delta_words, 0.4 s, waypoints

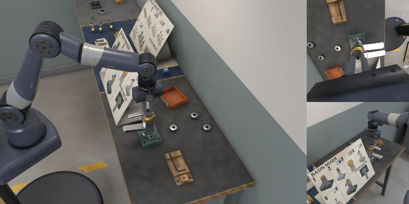R -28 816 813, 0 100 1, -91 0 -42, 19. Base. Camera 1870, 0 69 72, 100 1 0

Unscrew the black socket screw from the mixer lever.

R right 1 cw 52
